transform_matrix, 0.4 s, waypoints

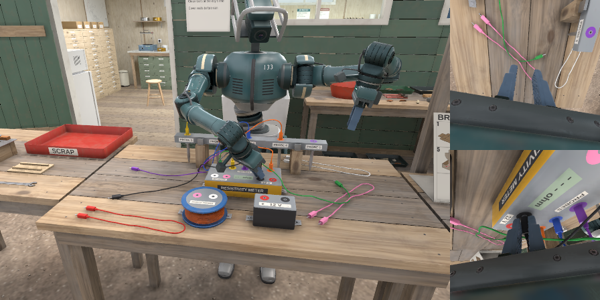R 502 50 83, -41 42 -81, -71 -70 0, 12. L 467 326 259, -4 -17 -98, -99 17 1, 26. Base. Camera 1358 62 539, -91 -13 -40, -15 99 0
right matrix: 0.572 -0.710 -0.410 0.502 -0.574 -0.704 0.418 0.050 -0.586 -0.003 -0.810 0.083; gripper: 0.012
left matrix: -0.167 -0.985 -0.036 0.467 -0.971 0.170 -0.169 0.326 0.173 0.006 -0.985 0.259; gripper: 0.026
base: 0.000 0.000 0.000

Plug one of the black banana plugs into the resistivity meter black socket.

right matrix: 0.573 -0.712 -0.406 0.502 -0.584 -0.702 0.407 0.050 -0.574 0.004 -0.819 0.068; gripper: 0.000
left matrix: -0.166 -0.985 -0.037 0.468 -0.971 0.170 -0.170 0.327 0.173 0.008 -0.985 0.259
